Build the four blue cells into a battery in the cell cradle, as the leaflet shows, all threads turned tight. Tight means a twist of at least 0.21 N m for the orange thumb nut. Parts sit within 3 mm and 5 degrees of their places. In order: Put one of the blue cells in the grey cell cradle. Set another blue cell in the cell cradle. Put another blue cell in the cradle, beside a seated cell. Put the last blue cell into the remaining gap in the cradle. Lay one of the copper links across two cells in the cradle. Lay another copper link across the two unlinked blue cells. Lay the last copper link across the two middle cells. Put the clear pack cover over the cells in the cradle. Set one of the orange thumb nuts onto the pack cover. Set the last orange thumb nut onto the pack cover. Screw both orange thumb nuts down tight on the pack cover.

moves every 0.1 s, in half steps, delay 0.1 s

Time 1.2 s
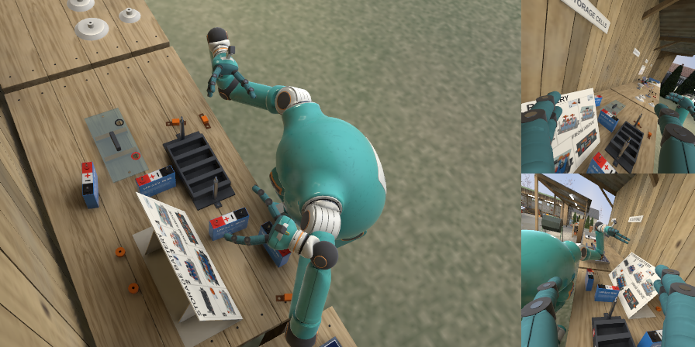C558 R515788500525508403409469474126t500425646i512574647m488574647e514856566 L525778387413508548545472585126t500575645i512426647m488426647e573840326

hold
R500494500 L502494501
R502482501e496484491 L502482501e500484500
R504466500499500502500e497468483 L504464500499500502500e501470503
R504452500e497454483 L504452500e504456504
R504442500501500503500e496444487 L504442500499500502500e506446501
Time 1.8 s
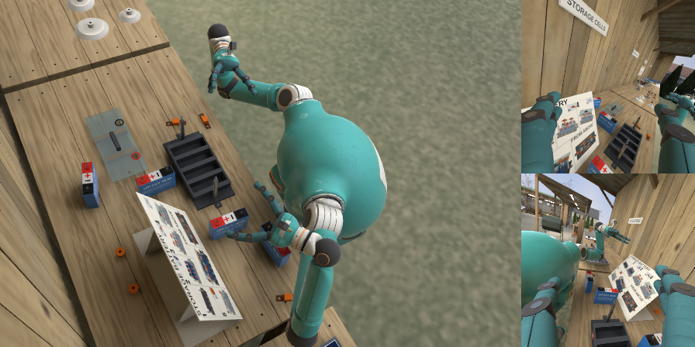C558 R515783501525507403409468474126t500425646i512574647m488574647e513853565 L526772387413507548545473585126t500575645i512426647m488426647e573836326

R504446502e501446489 L504448500e507452504
R503452499e508452488 L504452500e509458504
R502454501e513454488 L502454501502500501500e513460506
R502458501e517456488 L502456501e513464509
R502460501e519456489 L502458501e515464510
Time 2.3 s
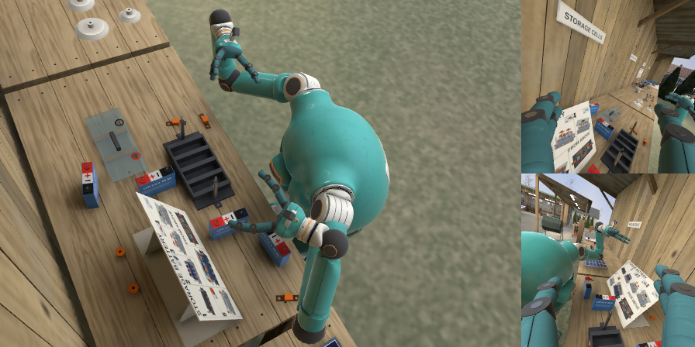C558 R516768501525508403409467474126t500425646i512574647m488574647e514838561 L527758387413506549546473585126t500575645i512426647m488426647e575823327

R500460500e521456488 L500460500e518464509
R496464498e526458488 L496464498e522466509
R495474497e533466488 L494474499499500497500e527476513
R489492499500500496500e532482489 L489492499500500496500e525488513
R489506499 L487506498500498496500e517500506
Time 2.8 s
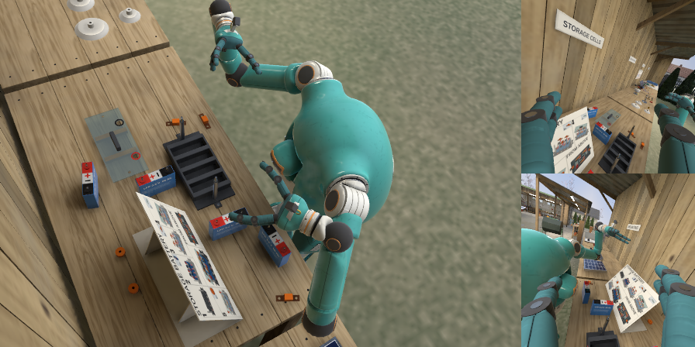C558 R516759501525508404409467474126t500425646i512574647m488574647e520827558 L526748387413506549546473585126t500575645i512426647m488426647e580814330

Le504504500
hold
hold
hold
R502496501 E493506
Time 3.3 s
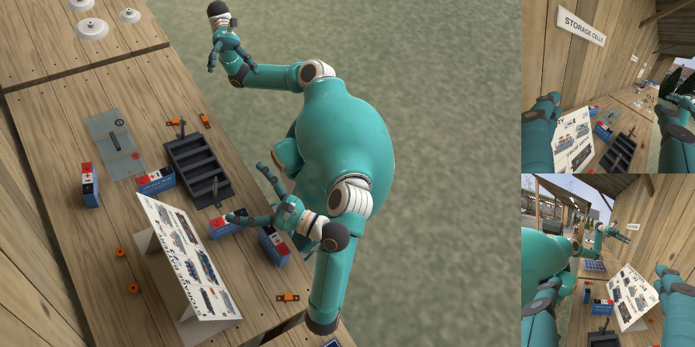C558 R515760500525507404409469474126t500425646i512574647m488574647e523827557 L525750387413508548544472585126t500575645i512426647m488426647e582814330

E472524
E445548
E427564
E430561
E453541
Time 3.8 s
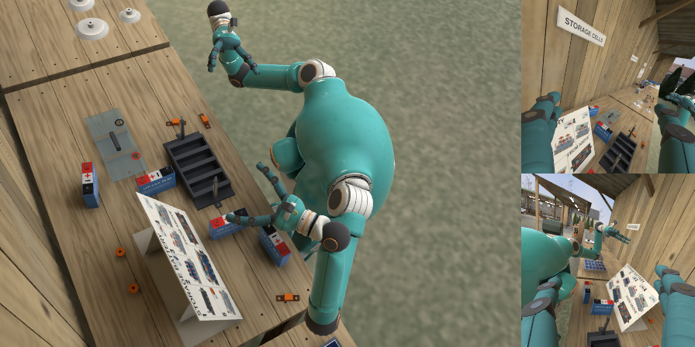C558 R515760500525507404409469474126t500425646i512574647m488574647e523827557 L525750387413508548544472585126t500575645i512426647m488426647e582814330

hold
hold
hold
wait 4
L500500500t500505497i500495497m500495497
Lt500515491i500485492m500485492
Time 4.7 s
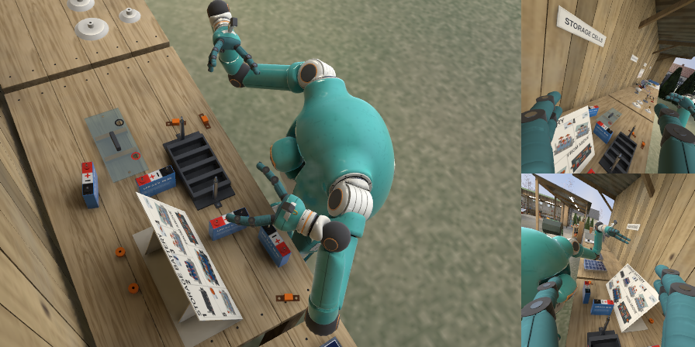C558 R515760500525507404409469474126t500425646i512574647m488574647e523827557 L525750387413508548544472585126t500575645i512426647m488426647e582814330

Lt500523484i500476486m500476486
Lt500522483i500476485m500476485
Li500484488m500484488
hold
hold
